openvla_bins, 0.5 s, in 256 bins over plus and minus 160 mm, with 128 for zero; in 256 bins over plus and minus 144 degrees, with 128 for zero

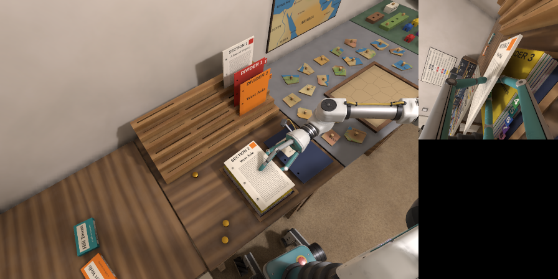R 185 107 824, -78 62 -7, 29 45 85, 0, tips 0 -9 197, 5 3 197, -2 3 198. Base. Camera 1607, -9 -54 -84

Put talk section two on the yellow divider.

128 131 134 128 128 128 51 128 128 128 128 128 128 128 128 128 128 128 128
